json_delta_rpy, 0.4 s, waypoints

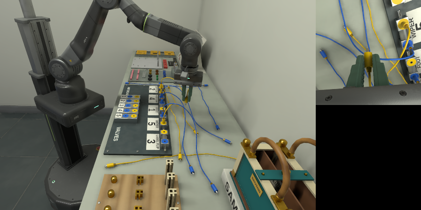R 664 164 174, 1 6 -100, -94 -34 -3, 12. Camera 946 -493 570, -46 71 -53, 82 57 4

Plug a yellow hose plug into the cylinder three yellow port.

{"arm": {"position": {"x": -26.6, "y": -100.1, "z": -9.2}, "rotation": {"roll": 26.1, "pitch": 6.7, "yaw": -10.7}, "grip": 0.00}}
